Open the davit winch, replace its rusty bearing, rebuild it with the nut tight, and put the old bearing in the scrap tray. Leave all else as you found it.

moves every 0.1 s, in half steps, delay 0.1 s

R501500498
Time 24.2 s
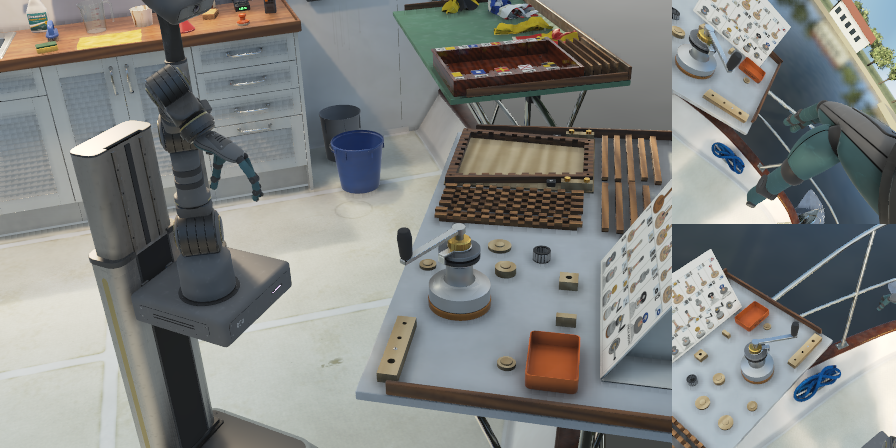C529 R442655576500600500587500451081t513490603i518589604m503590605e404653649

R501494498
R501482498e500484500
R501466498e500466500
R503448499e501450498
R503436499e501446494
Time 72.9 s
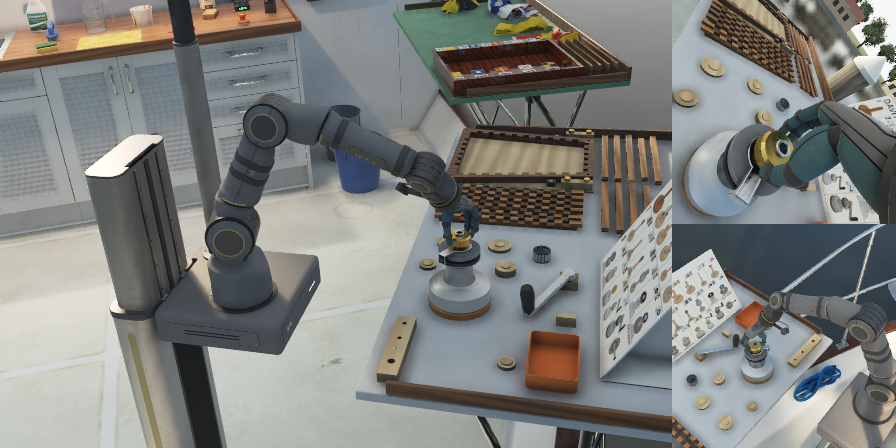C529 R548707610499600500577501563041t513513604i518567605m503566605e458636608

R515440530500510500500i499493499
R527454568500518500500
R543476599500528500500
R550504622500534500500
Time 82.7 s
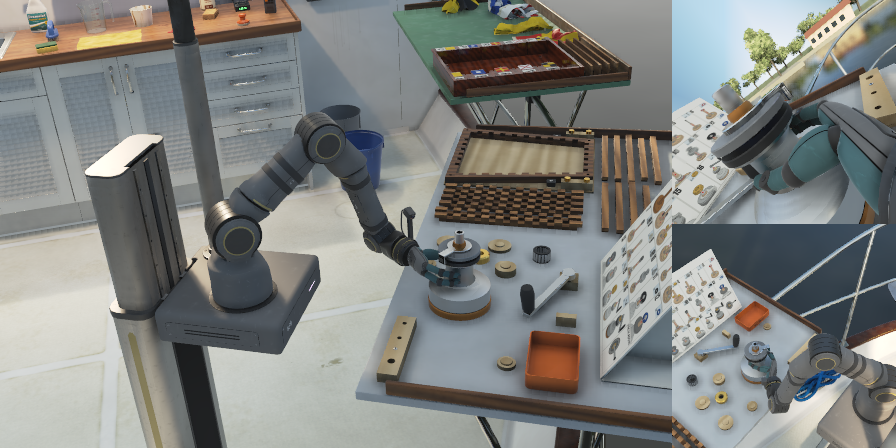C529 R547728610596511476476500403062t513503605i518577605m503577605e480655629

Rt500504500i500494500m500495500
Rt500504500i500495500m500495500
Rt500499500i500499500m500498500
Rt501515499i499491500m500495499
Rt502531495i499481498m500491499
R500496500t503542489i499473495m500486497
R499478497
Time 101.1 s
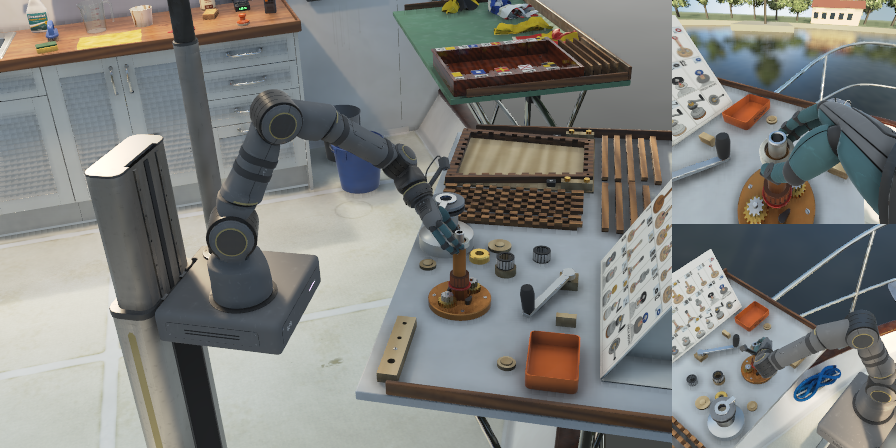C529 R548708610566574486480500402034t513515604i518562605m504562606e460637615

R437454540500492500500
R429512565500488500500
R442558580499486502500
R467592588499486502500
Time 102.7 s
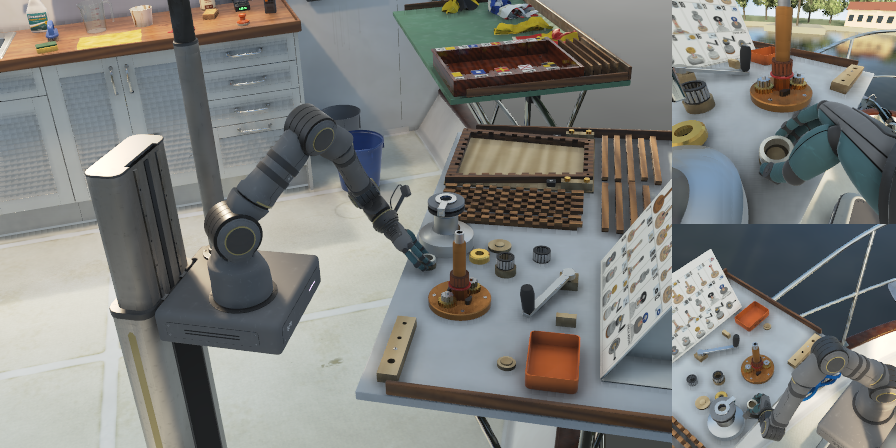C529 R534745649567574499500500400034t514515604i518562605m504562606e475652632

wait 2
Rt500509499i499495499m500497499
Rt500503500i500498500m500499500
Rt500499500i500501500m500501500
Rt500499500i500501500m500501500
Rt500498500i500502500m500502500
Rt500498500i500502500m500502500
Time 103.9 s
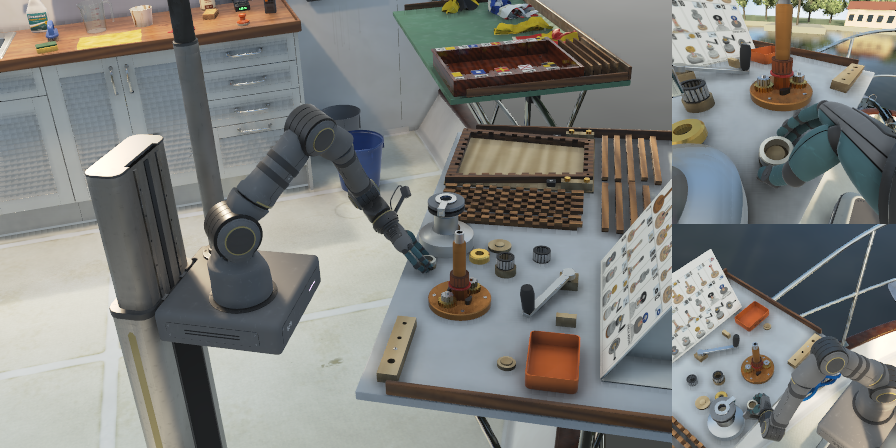C529 R534745649567574500500500400045t514510605i518567605m503568606e475652633

R497496497t499498500i499502500m500502500
R480476496t500497500i499503500m500503500
R463450491t500498500m500502500
R460422467501506498500t500496500i500504500m500503500
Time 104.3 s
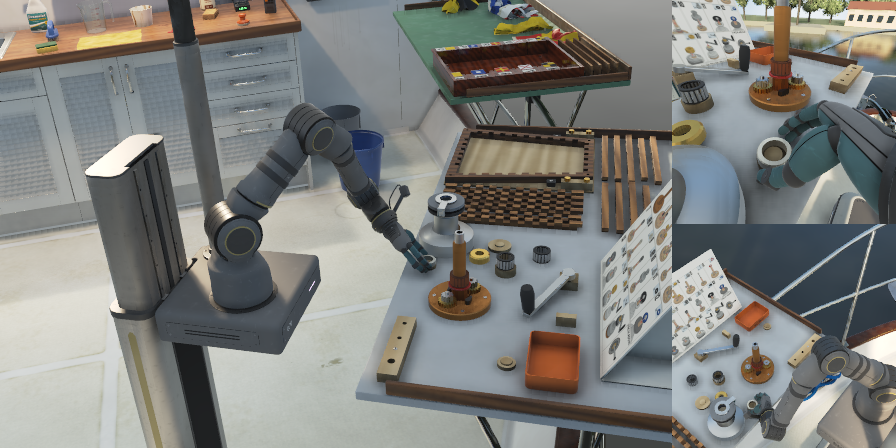C529 R532744649567574500500500400050t513508605i518571605m503571606e474651632

R473408441500514500500t500497500
R498406414500522500500
R517412399500526500500
R534426386500526500500
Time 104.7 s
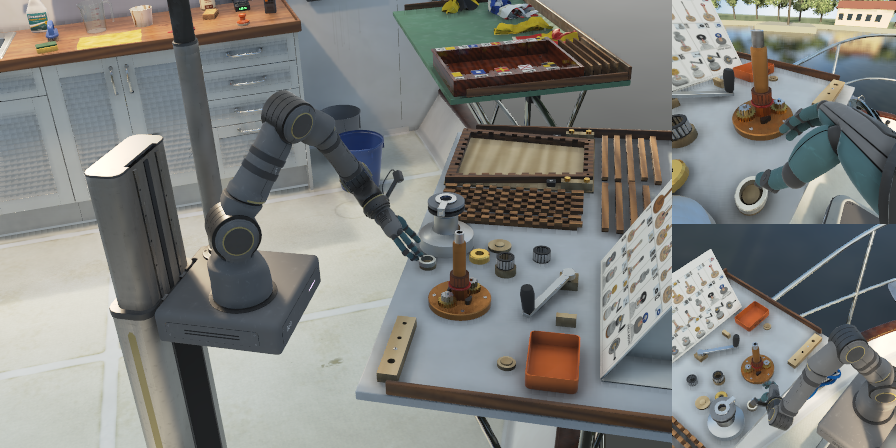C529 R529729639567574495492500400056t513505605i518574606m503573606e465642626

R543446379500524500500
R552480379500518500500
R559514388t500501500i500498500m500499500
R561540413t500503500m500498499
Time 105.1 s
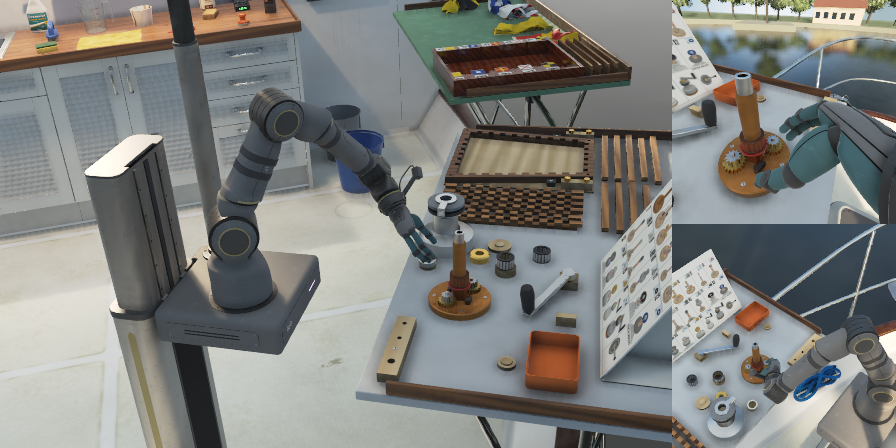C529 R536722620566574487480500402056t513505605i518574605m503573606e460637619

R561554439t500502500i500499500
R552554466
R543546481t500505500i500496500m500498500
R526530490t499500500i500500499m500500501
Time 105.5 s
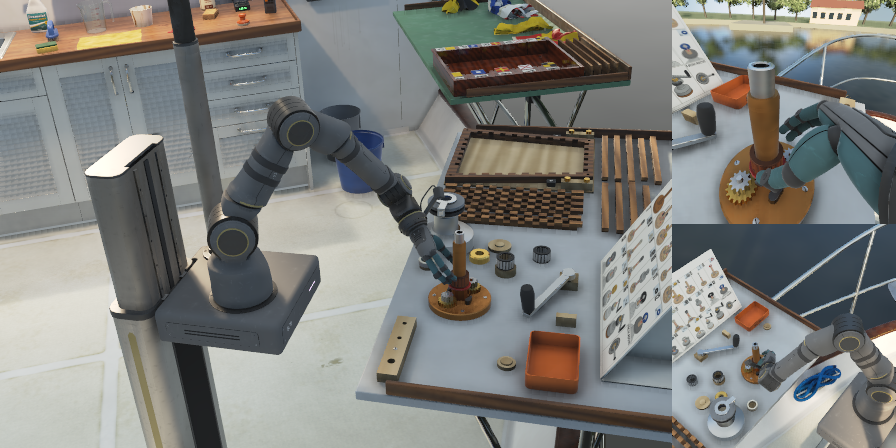C529 R545730610565574486479500402052t513507605i518572605m503571605e468642617

Rt500504500i500497500m500498500
R503504497t500500499i500499500m500499500
Rt500502500i500497500m500497500
Rt500504500i500495500m500495500
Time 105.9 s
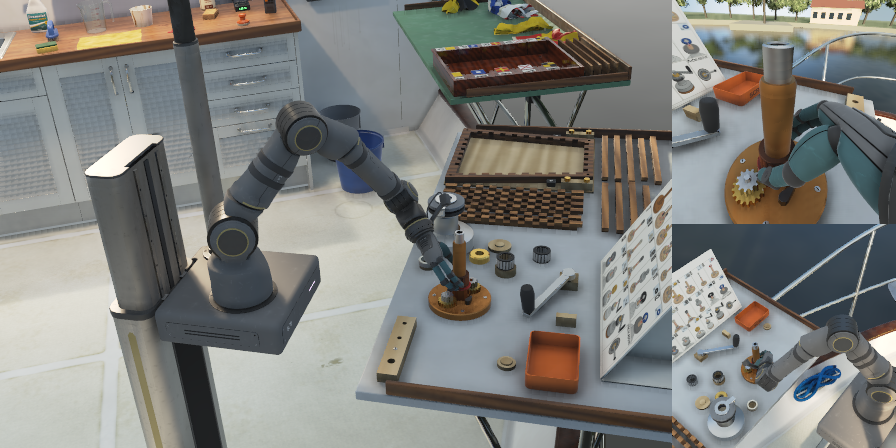C529 R548733610566574486479500402047t513510604i518570605m503570605e472644617

Rt500505500i500495500m500495500
Ri500495500m500495500
Rt500504500i500495500m500495500
Rt500499500i500495500m500498500
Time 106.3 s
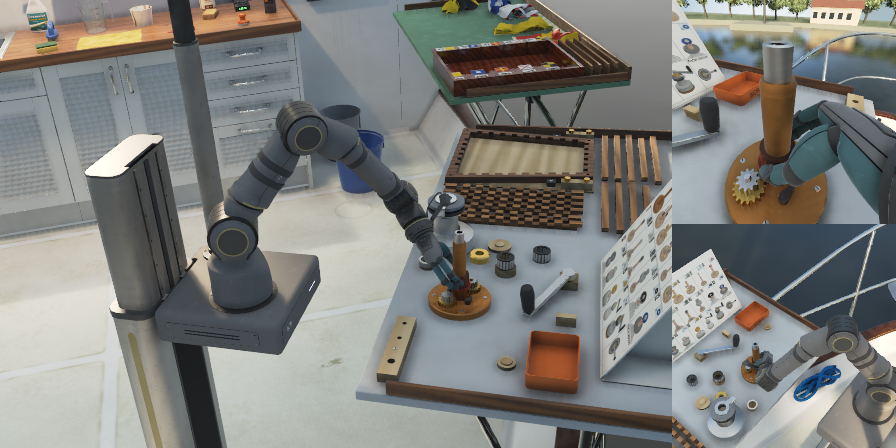C529 R548733610566574486479500402038t513513604i518564605m503564605e472644617

Rt500501500i501500500
Rt500505499i500499499
Rt501511499i500496499m500498499
Rt501512498i499494499m500497499
Rm500496499
Rt500511498i500492499m500495499
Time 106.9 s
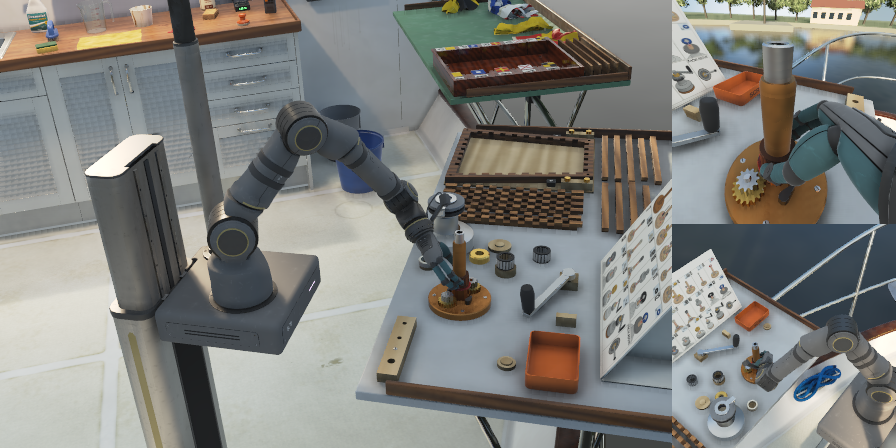C529 R548733610566574486479500402036t513515604i518563605m503564605e472644617

hold
hold
R501468498
R501436498
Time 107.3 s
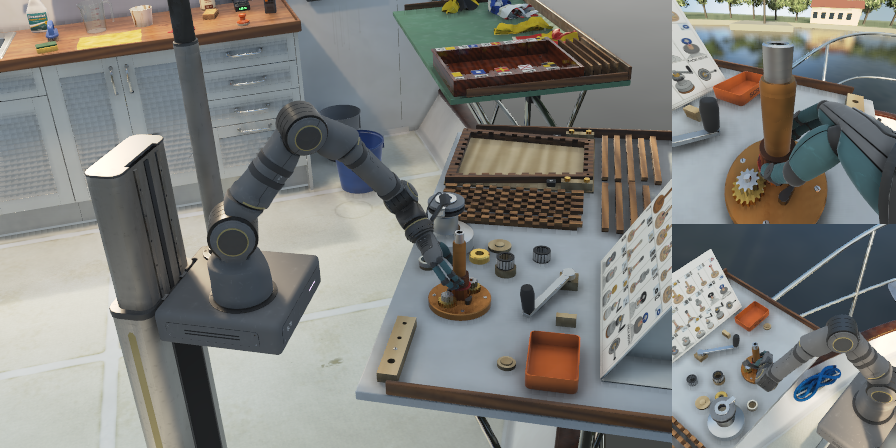C529 R548733610566574486479500402035t513515604i518562605m503563605e472644617

R501404498
R498388499
R498382499
R502378496
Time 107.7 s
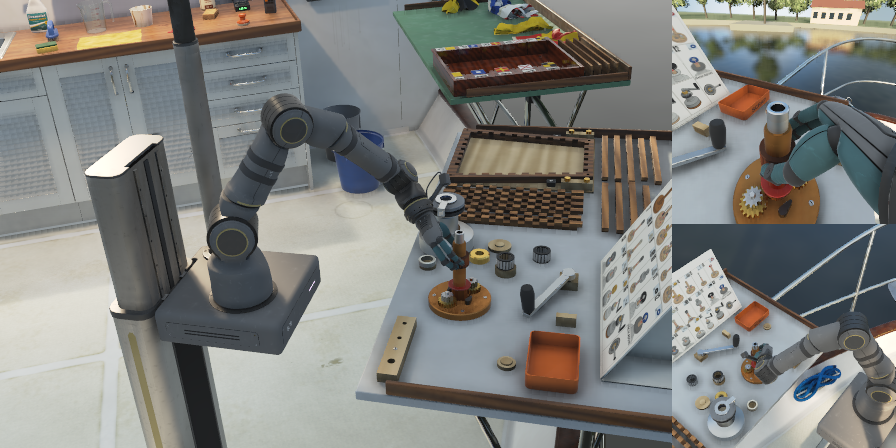C529 R548718610566574486479500402035t512515604i518562605m503563605e465640616

R507382490
R515394476501500503500
R533430442502502505500
R555470408502504510500
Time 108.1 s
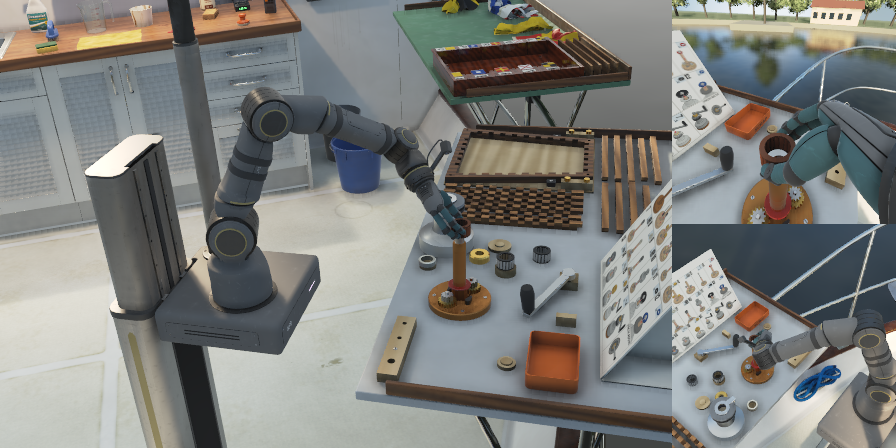C529 R549699608565575486479500402035t512515604i518562605m503563605e456635614

R571500385502506510500
R577514376502506510500t502511499i499493499
R576518374502506510500
R573522375502506510500
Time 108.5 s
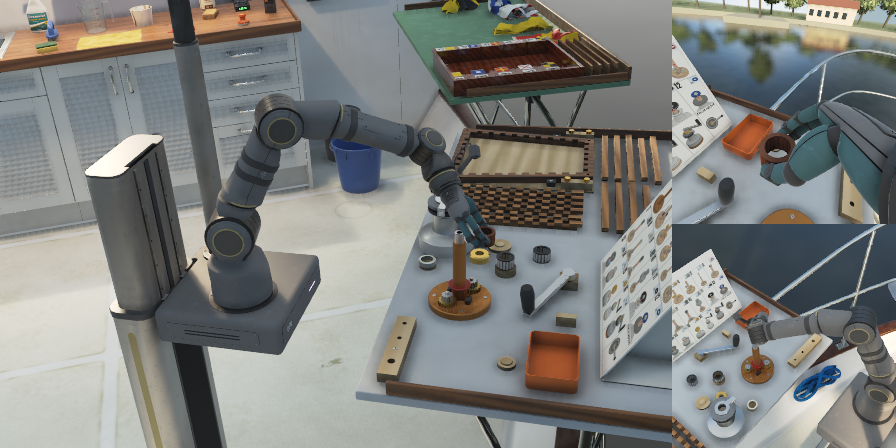C529 R560699591560579486476500403035t513515604i518562605m503563605e462637610

R573534377502506510500
R570548382502504510500
R566568391501504507500
R560586402
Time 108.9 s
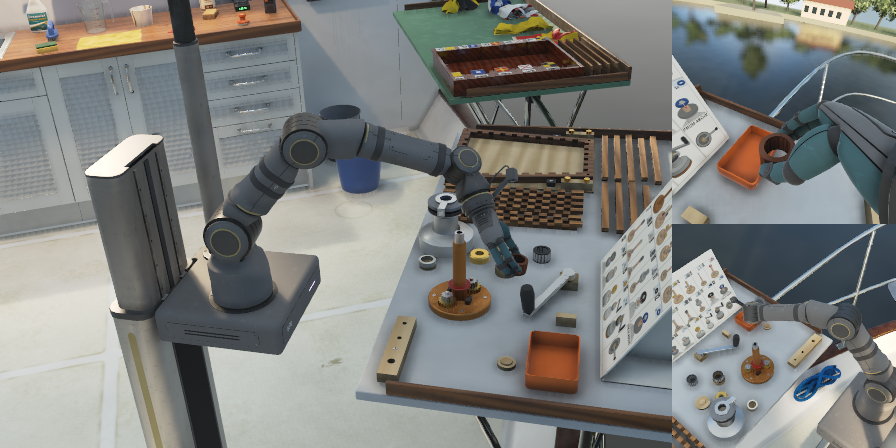C529 R571704571554583485473500404035t514515605i517562605m503563605e473646604

R551604415
R543616425
R540622432
R537620440t500511498
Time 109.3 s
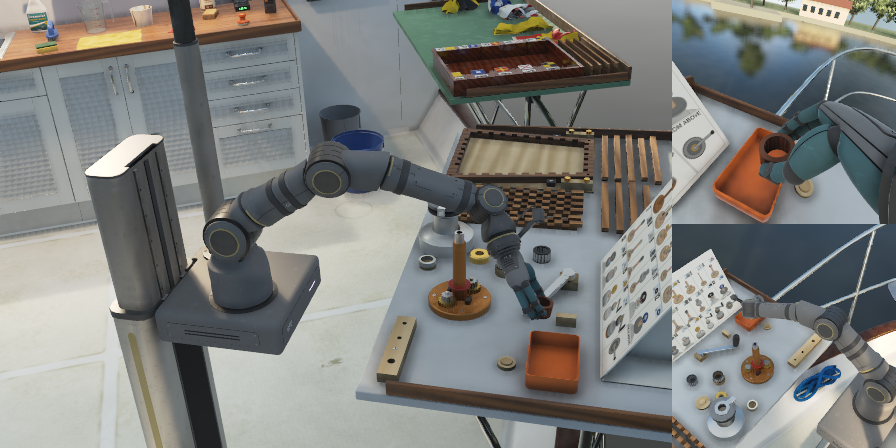C529 R580721557553583484472500404035t514515605i517562605m503563605e484659598

R529606452
R519590465
R511572479
R505560489
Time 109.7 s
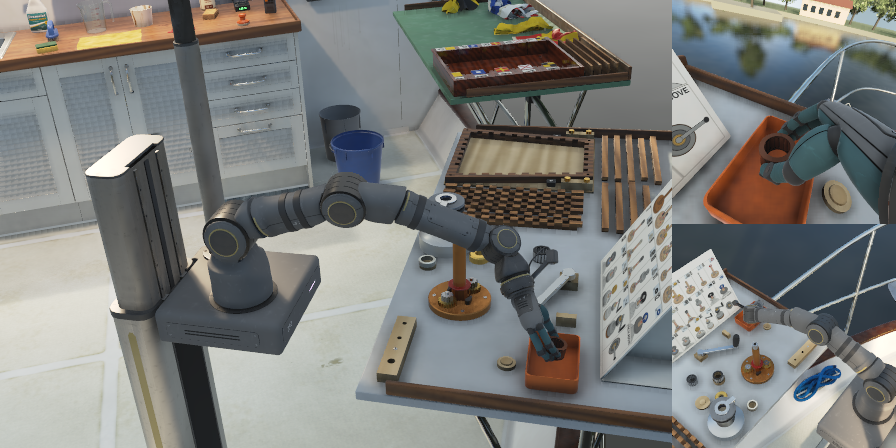C529 R585738549553583485472500404035t513515605i517562605m503563605e491674594

R502538494
R500520500
hold
hold
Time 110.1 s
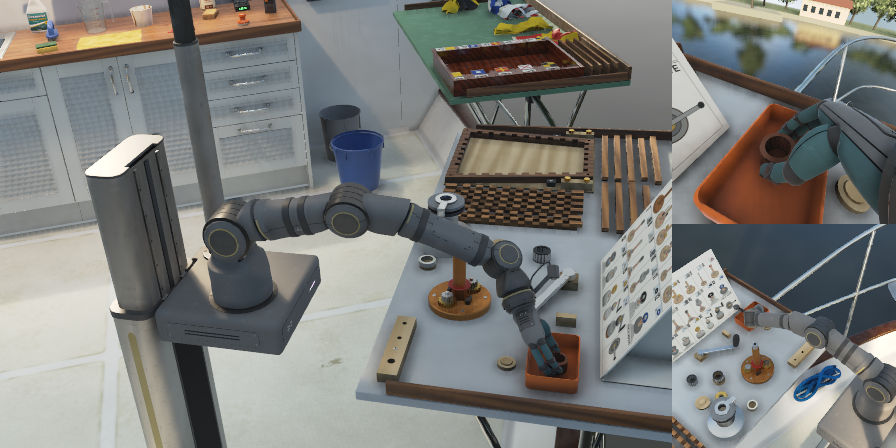C529 R585744548554583484472500404035t513515605i517562605m503563605e493680594

hold
Rt499508498i500495499m500497499
Rt500503500i500498500m500499500
Rt500499500i500501500m500501500
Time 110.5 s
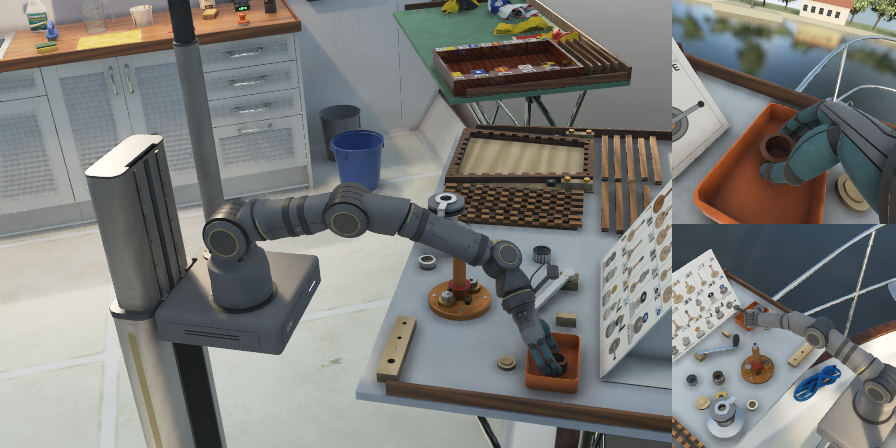C529 R585744549554583484472500404036t513515604i517562605m503563605e493680594

Rm500501500
Rt500499500i500502500m500502500
Rt500498500i500503500m500503500
Rt500495500i500505500m500505500
Rt500497500m500504500
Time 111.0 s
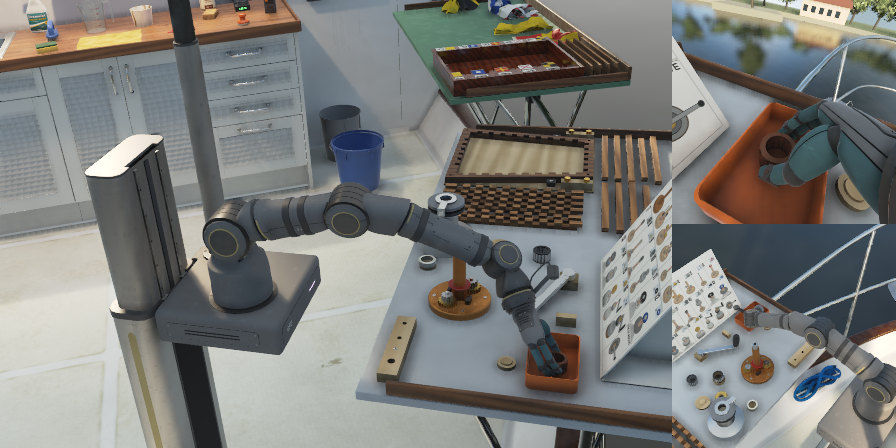C529 R585744549554583484472500404041t513512605i517565605m503566605e493680594

hold
hold
R498496499t500498500i500503500m500502500
R483474504t500497500m500503500
R470448513500498500500t500498500m500502500
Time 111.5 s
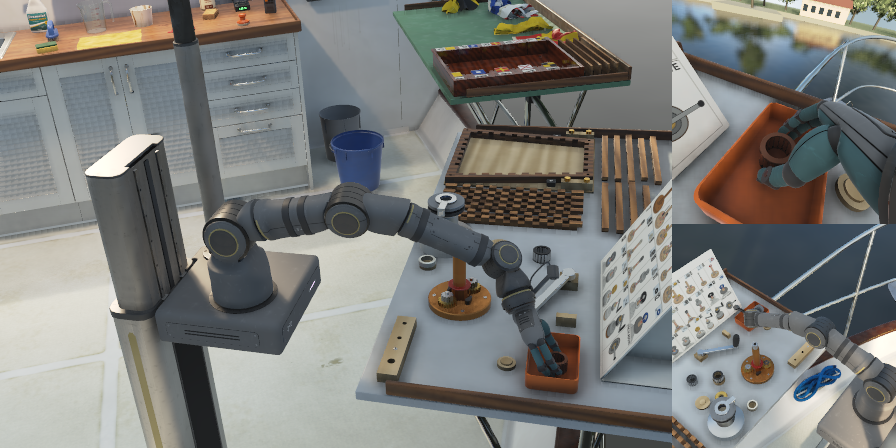C529 R585744549554583484472500404048t513509605i517570605m503570605e493680594

R471428538501490498500t500496500i500503500m500503500
R483426565501480498500t500497500e465408526
R510442593502470496500
R533458612500464496500
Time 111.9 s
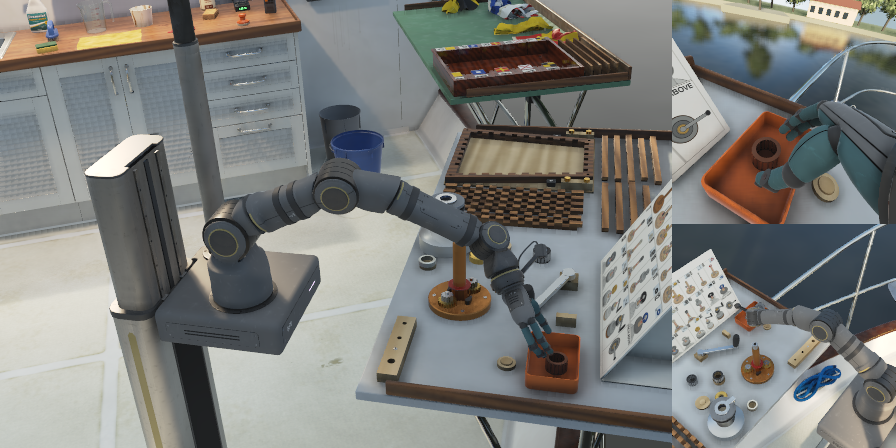C529 R581734555556582488478500402055t513505605i517573605m503573605e488667595

R549472619501460494500
R556476624501458494500
R553480625503458493500
R547484629503458493500
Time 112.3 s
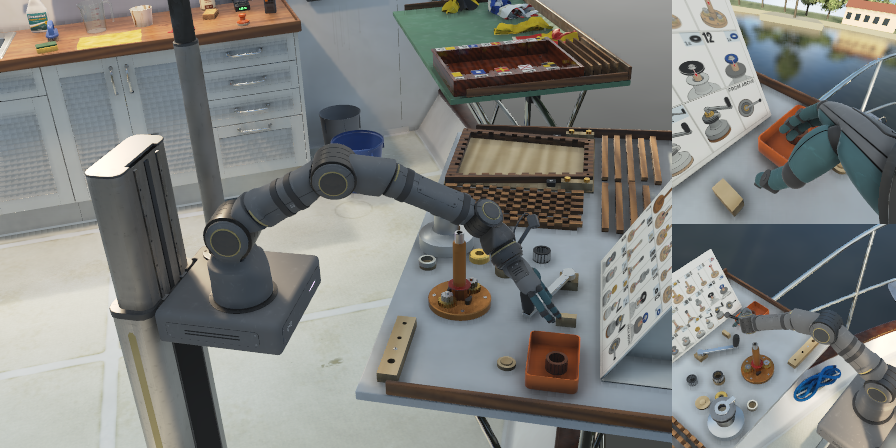C529 R589728575559581501500501400056t513505605i517573605m503573605e486662601

R537490631503458493500
R526498633501458494500
R512506636501460494500
R503512636501462494500
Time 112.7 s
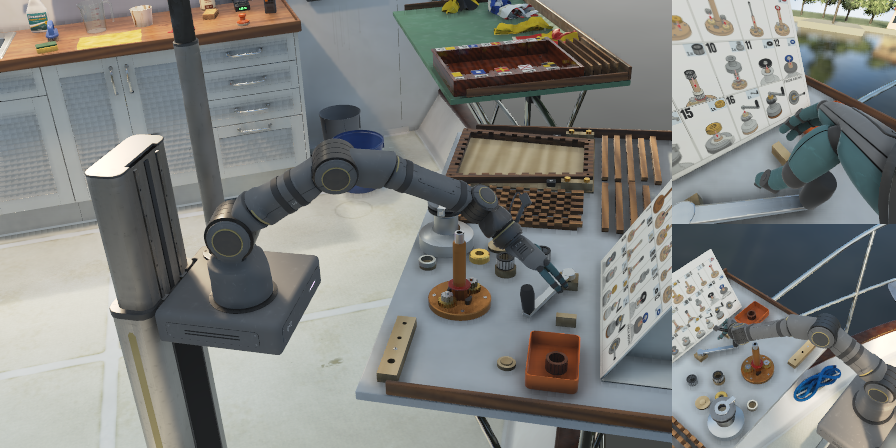C529 R595727598560578516524501403056t513505605i517573605m503573605e487661606

R494516637502464494500
R490518635502466494500
R486520633502466494500
R486522629502466494500e497500547
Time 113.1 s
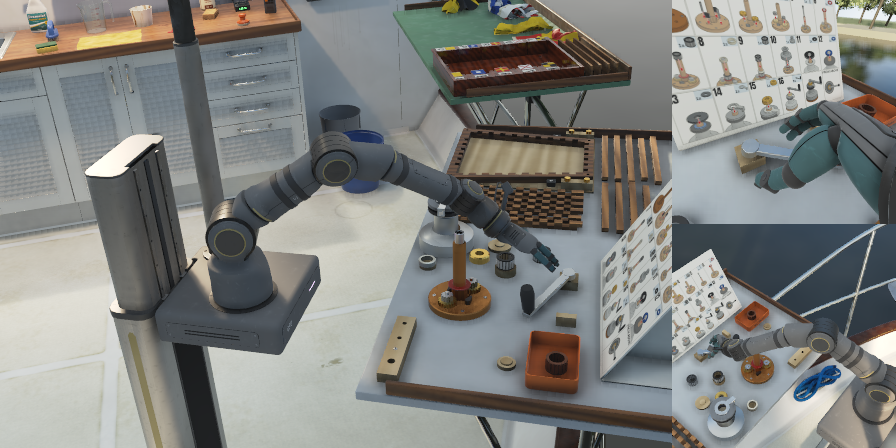C529 R594730620558576528543501410056t513505605i517573605m503573605e486660612

R488520614502470496500
R491516592502476496500
R495508557
R497502527501492498500
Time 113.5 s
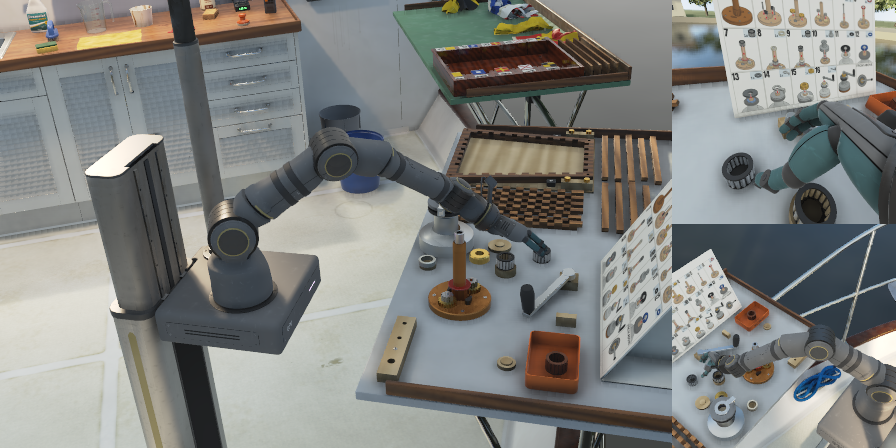C529 R592733639555575538557500418056t513505605i517573605m503573605e486660619

hold
hold
hold
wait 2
R513516506
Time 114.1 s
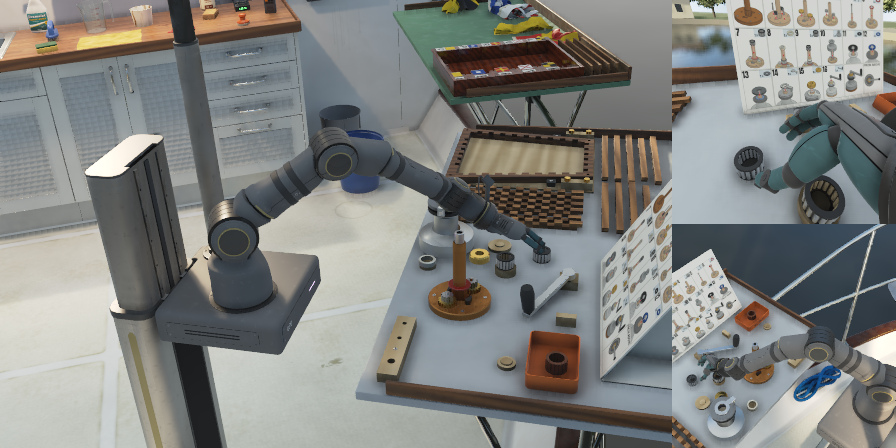C529 R592733642554574540559500419056t513505605i517573605m503573605e486661620

R526534516t500502500i500499500m500499500
R538552523t500504500i500497500
R541554526t500502500i500498500m500498500
R535548524t500502500
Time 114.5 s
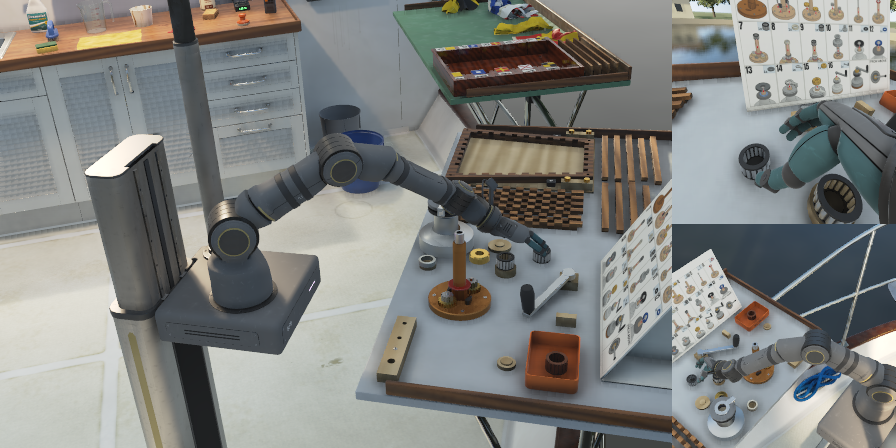C529 R595737644554574540559500419054t513506605i517572605m503573605e489666621

R529538519t500506500i500496500m500497500
R517524512t500501500i500499500m500499500
R509512504t500505500i500496500m500498500
Rt500498500i500501500m500499500
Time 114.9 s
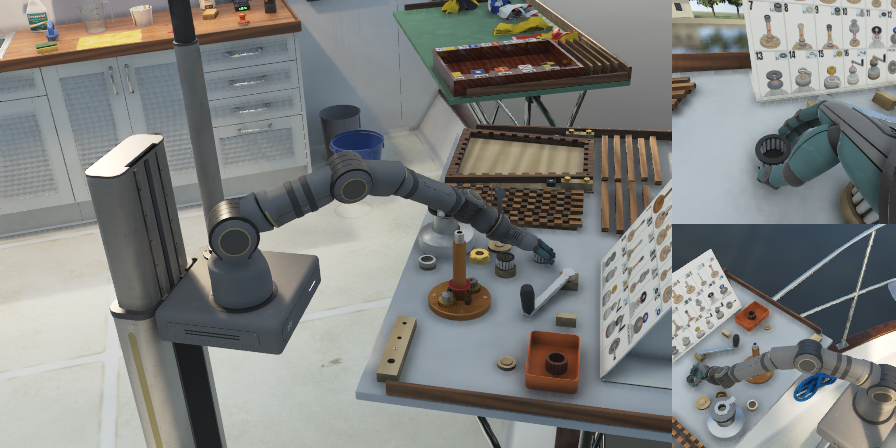C529 R600745647554574539559500419047t513510605i517569605m503571605e493677623

Rt500502500i500497500m500497500
Rt500504500i500495500m500495500
Rm500495500
Rt500504500i500495500m500495500
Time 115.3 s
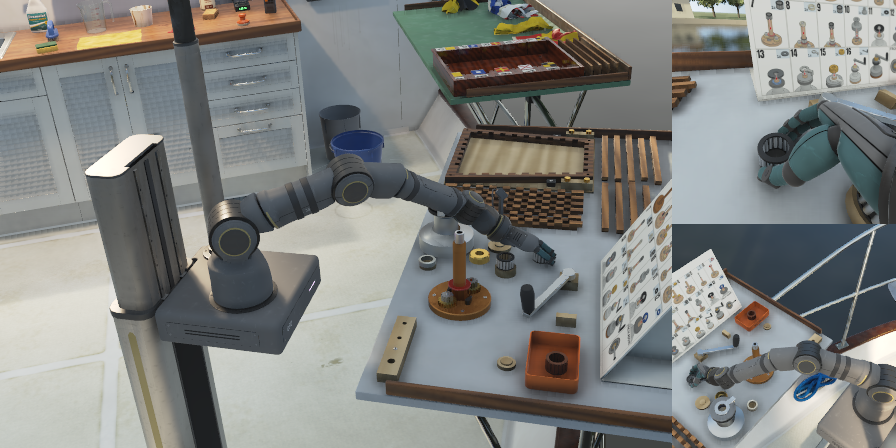C529 R601745648554574540559500419043t513512605i517567605m503568605e493678623

Rt500504500i500495500m500495500
Rt500499500i501500500m500495500
Rt500501500i500499500m500499500
Rt500506499i500497499m500499499
Rt500512498i500493499m500498499
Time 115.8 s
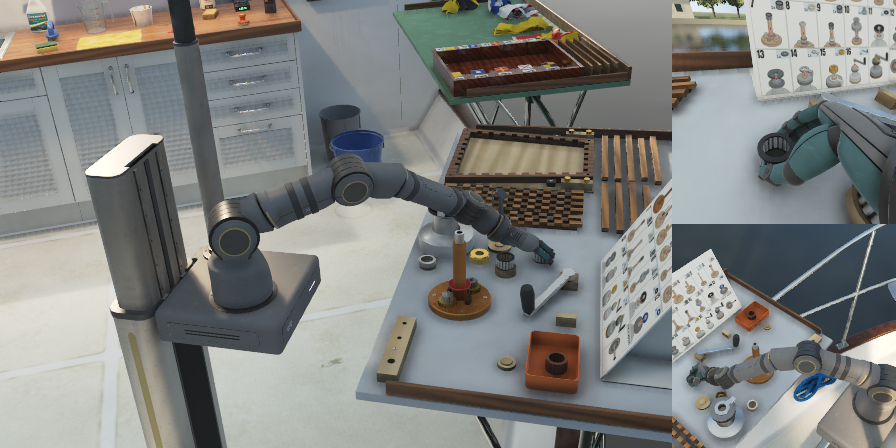C529 R601745648554574540559500419037t513513605i518563605m503563606e493678623

Rt500509498i500495499m500498499
Ri500495499m501497499
Rt501508499
hold
hold
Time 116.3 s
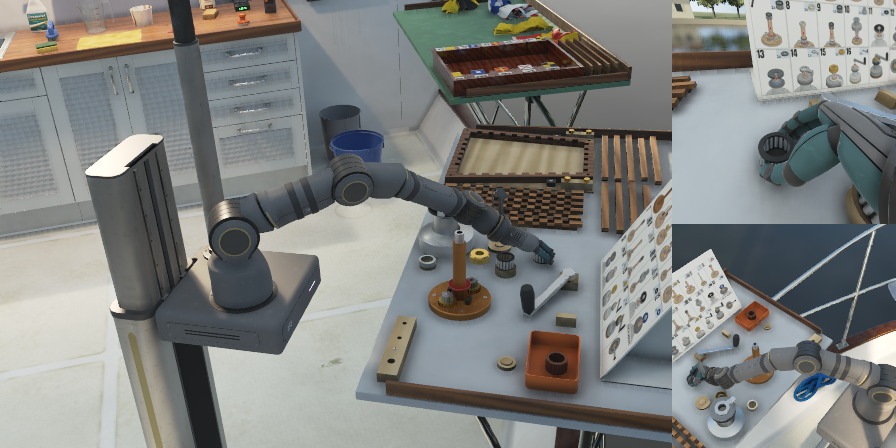C529 R601745648554574540559500419036t513514604i518562605m504563605e493678623

hold
R498498499
hold
R498496499
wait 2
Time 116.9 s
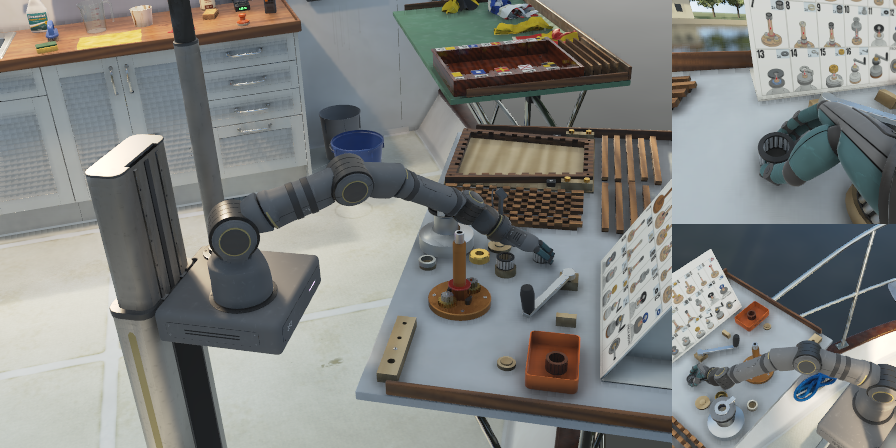C529 R601745648554574540559500419036t513514604i518562605m504563605e493677623

hold
R497472497
R493444495500504500500
R487420490500516500500
R480414487500530500500
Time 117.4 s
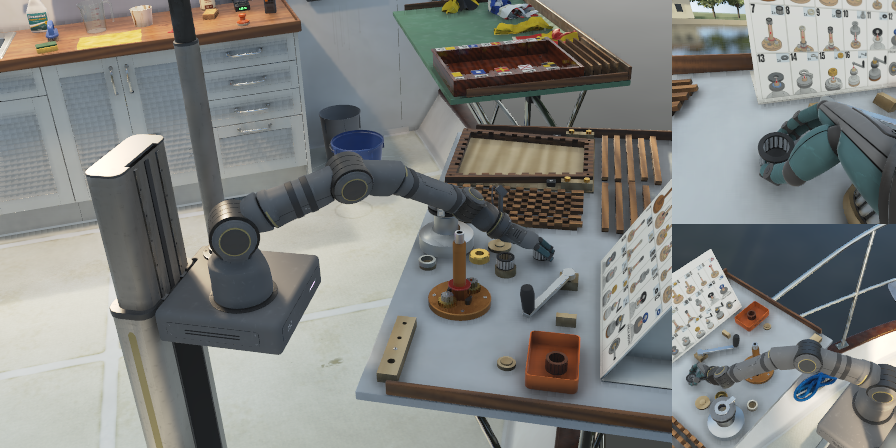C529 R601742648554574539559500419036t513514604i518562605m504563605e492675623

R471412486500540500500
R466410483500548500500t502510498i499494499m499497499
R463410480500550500500t502511498i499493499
R463410480500552500500t502512498m500496499
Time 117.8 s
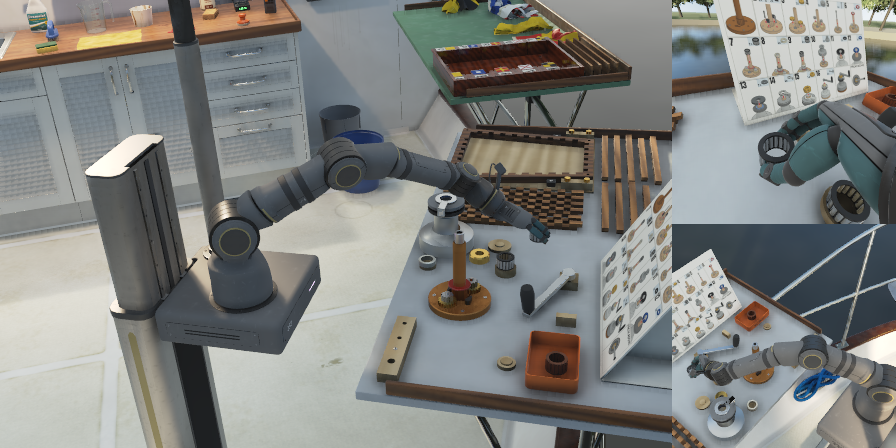C529 R597728645561574528542500409036t513514604i518562605m504563605e489667624

R464410478500552500500i500492499
R464410478500552500500t500511499
R460416476499552502500
R457422473499552502500
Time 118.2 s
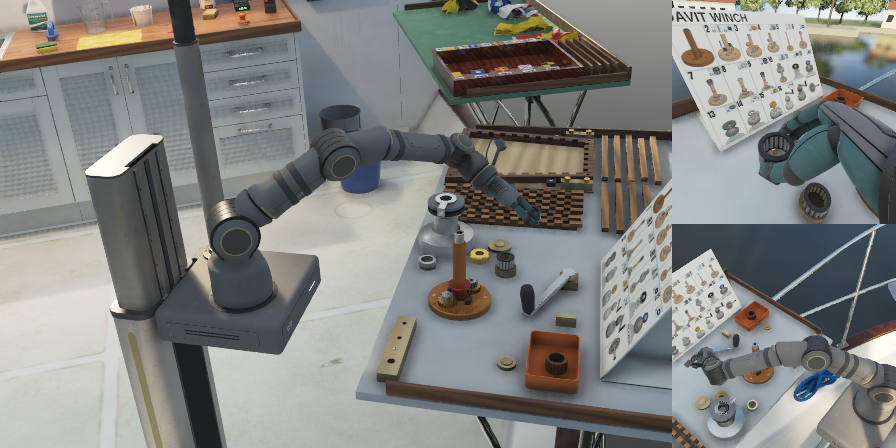C529 R591713641567574510515500401035t514515604i518562605m503562605e486664627

R452432469500550500500
R444440463500546500500
R426450449500532500500
R408458435
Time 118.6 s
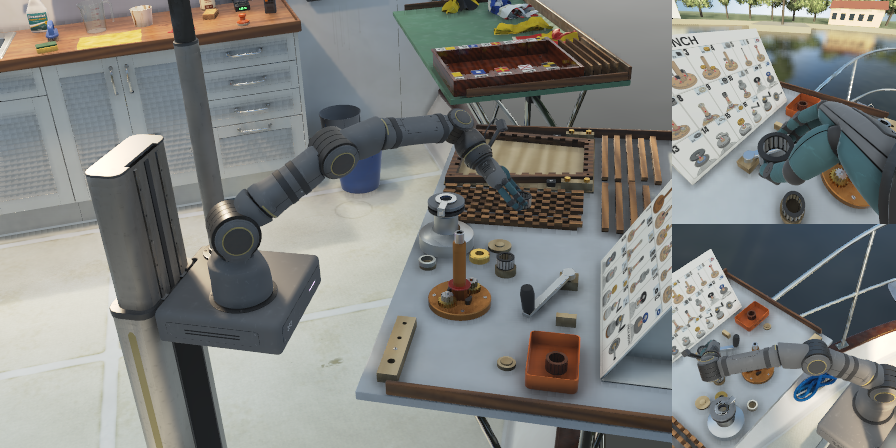C529 R584702636566574491487500401035t513515605i518562605m503562605e485664630

R393474419
R383488413
R378500413
R380506414
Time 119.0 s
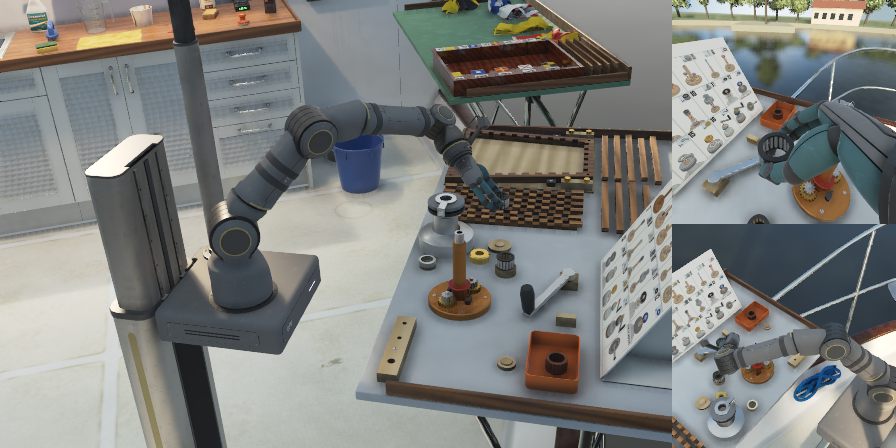C529 R568696625566574486480500402035t513515605i518562605m503562605e474647621

R393506424
R412506436
R444504458
R471502477
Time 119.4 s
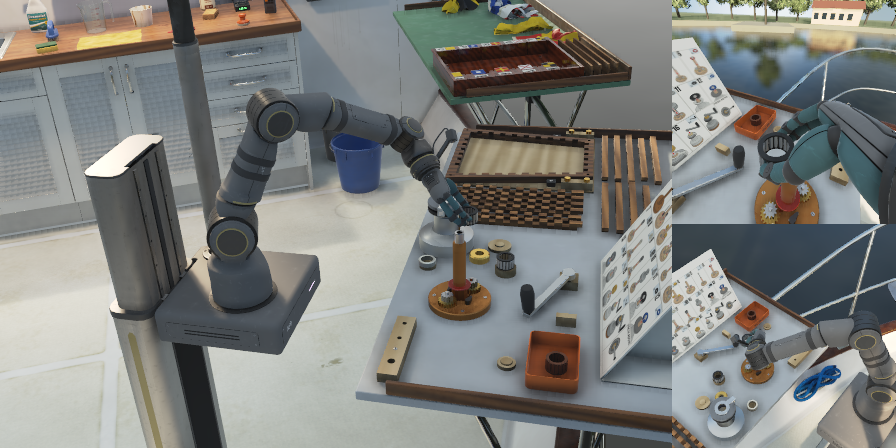C529 R551697612566574486480500402035t513515605i518562605m503562605e457635615

hold
hold
hold
hold
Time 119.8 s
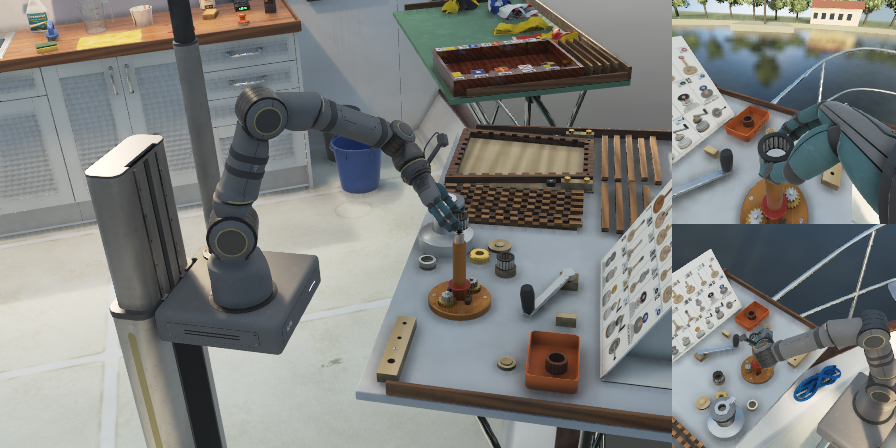C529 R547697610565574486479500402035t513515605i518562605m503562605e453634614

hold
R501500498
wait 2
R503516499
R504534500
R504548500
R503552499
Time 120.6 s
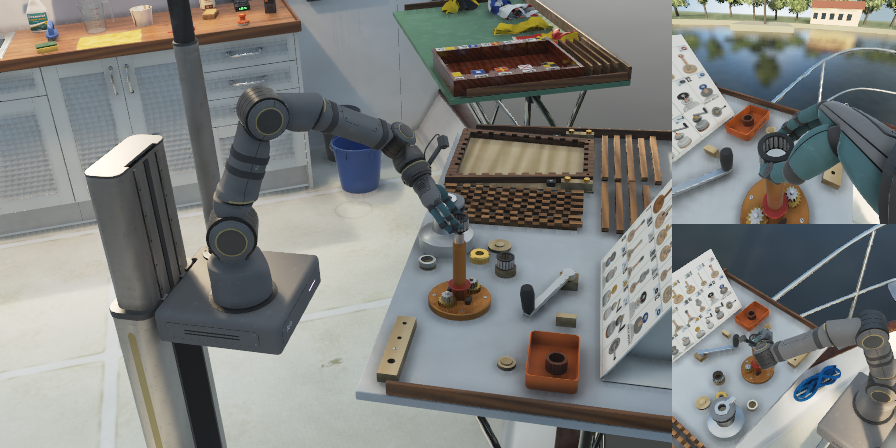C529 R547699610565574486479500402035t513515605i518562605m503562605e454634615

R500552500
R498554499
R501560498
R501566498
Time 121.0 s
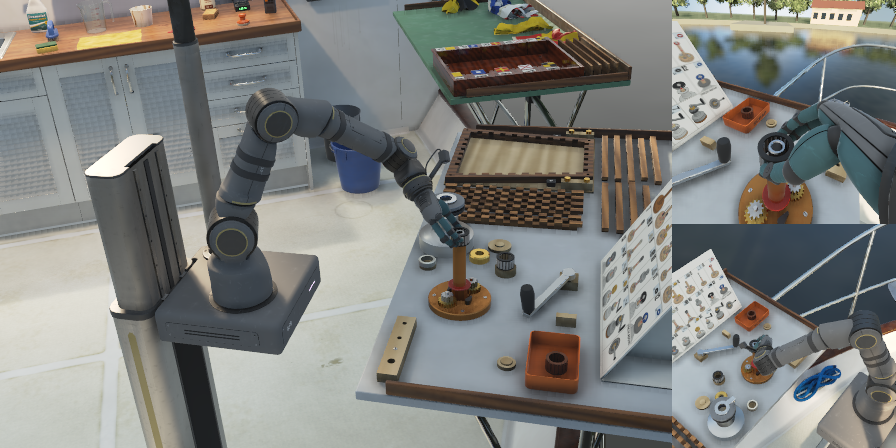C529 R548708610565574486479500402035t513515605i518562605m503562605e459636615

R501574498e536522513
R501578498
R501578498
R501576498
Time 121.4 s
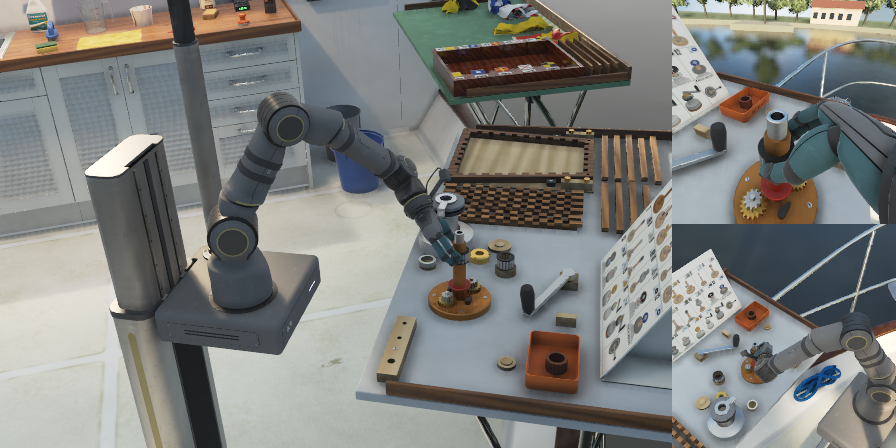C529 R548720610565574486479500402035t513515605i518562605m503562605e464639617

R501564498
R501552498t500512498m500497500
R501532498
hold
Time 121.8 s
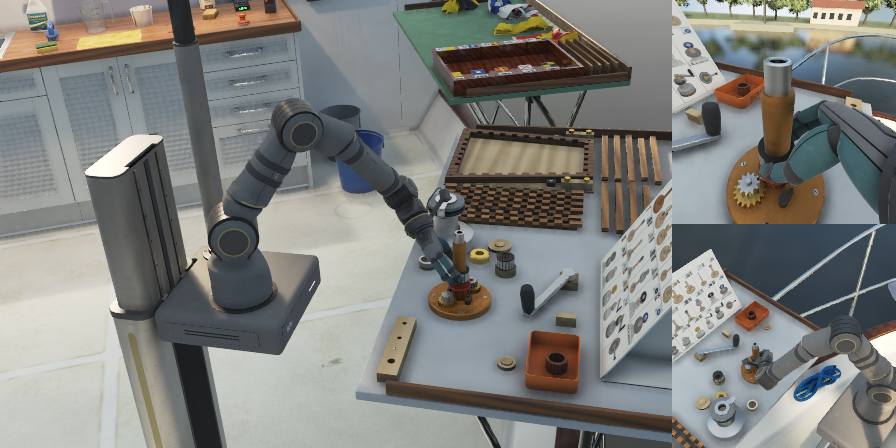C529 R548731610565574486479500402035t513515605i518562605m503563605e470643618

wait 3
Rt501506499i500496499m500498499
Rt499500500i500499500m500499500
Rt500499500i500501500m500501500
Rt500499500i500502500m500502500
Rt500498500i500502500m500503500
Rt500497500i500503500m500504500
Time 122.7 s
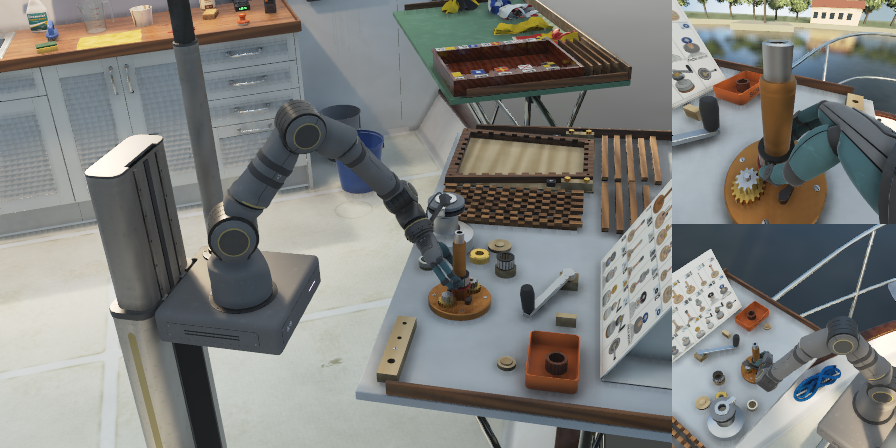C529 R548733610565574486479500402038t512513605i518564605m503563605e471644618

Rt500496500i500505500m500505500
Rt500497500i500504500
Rt500499500m500502500
hold
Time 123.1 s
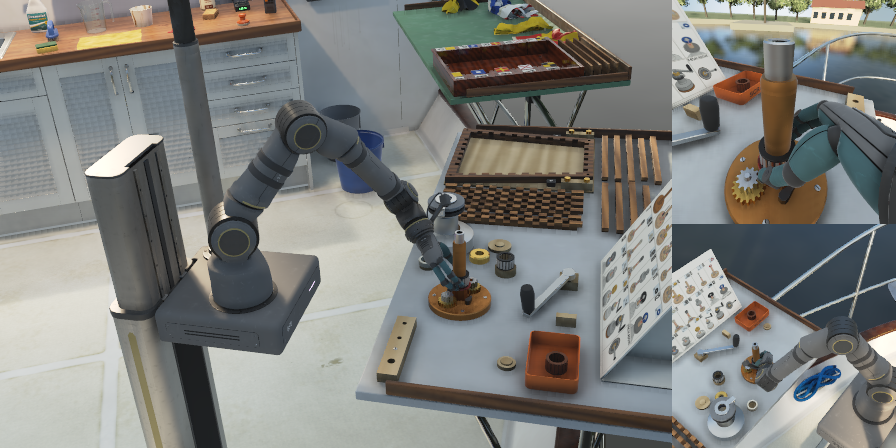C529 R548733610565574486479500402047t512509605i518569605m503569605e471644618

R489488500t500498500i500503500m500503500
R472470505
R451452518t500496500i500504500m500504500
R433442539
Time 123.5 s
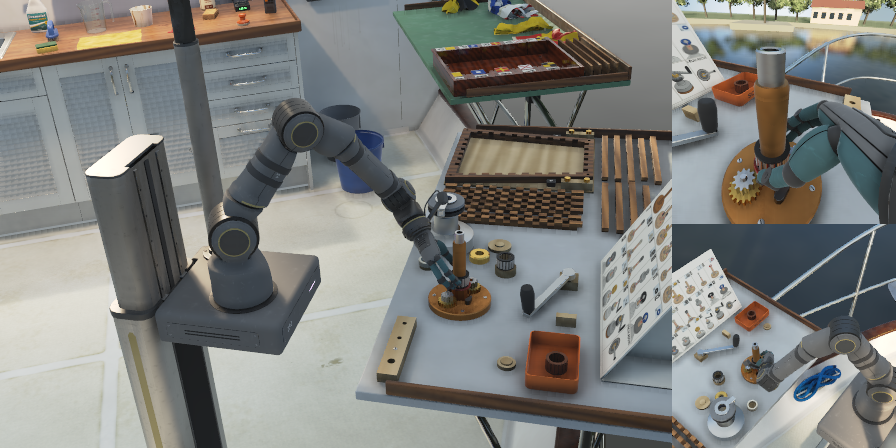C529 R545731610565574486479500402051t512508605i518571605m503572605e470643618

R428452562
R427470584
R436494599500496500500
R446516605500488500500
